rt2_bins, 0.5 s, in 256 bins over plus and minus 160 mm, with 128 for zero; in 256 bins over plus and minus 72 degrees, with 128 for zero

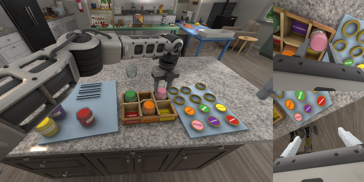R 358 -330 248, 0 0 -100, 0 -100 0, 110. L 522 -50 94, 0 0 -100, 37 -93 0, 53. Base. Head 9 42. Camera 123 13 426, 74 12 -67, 16 -99 0

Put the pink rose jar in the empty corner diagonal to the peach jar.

0 128 128 128 128 128 128 0 128 128 121 128 128 128 109 128 128 128 128 128
